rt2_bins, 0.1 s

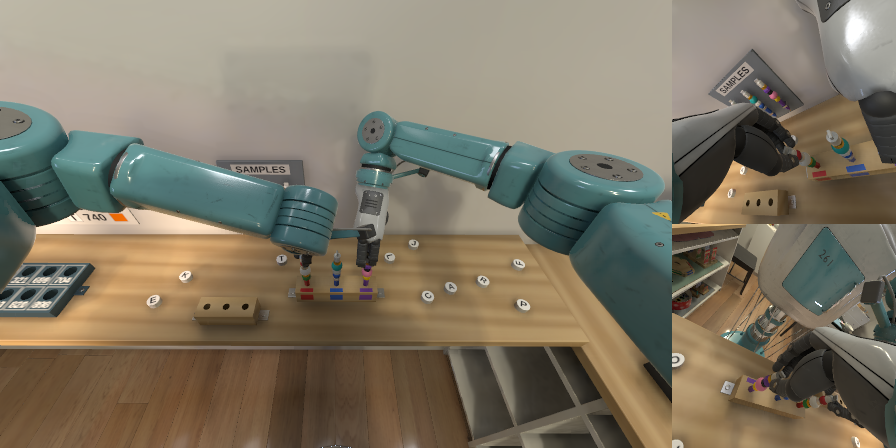R 456 -65 142, 0 0 -100, -96 29 0, 11, tips 15 34 124, 24 59 126, 6 60 125. L 452 64 141, 0 1 -100, -92 -40 0, 10, tips 15 -35 125, 24 -60 125, 7 -59 126. Base. Head 0 45. Camera 135 0 548, 71 0 -71, 0 -100 0

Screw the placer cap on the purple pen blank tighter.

0 128 128 128 128 128 112 236 128 128 128 128 128 128 128 129 128 128 128 127 128 129 125 255 128 128 127 128 127 128 128 127 127 128 128 128 128 128
